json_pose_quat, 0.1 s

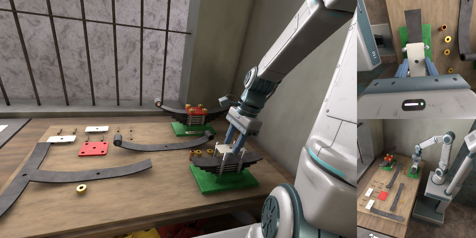R 374 -71 151, 0 14 -99, 100 1 0, 44. Base. Camera -32 256 462, 86 -27 -44, -25 -96 11
{"arm": {"position": [0.374, -0.071, 0.151], "rotation": [0.051, -0.703, -0.708, -0.050], "gripper": 0.044}, "base": [0.000, 0.000, 0.000]}

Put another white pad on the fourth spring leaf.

{"arm": {"position": [0.374, -0.071, 0.138], "gripper": 0.040}}
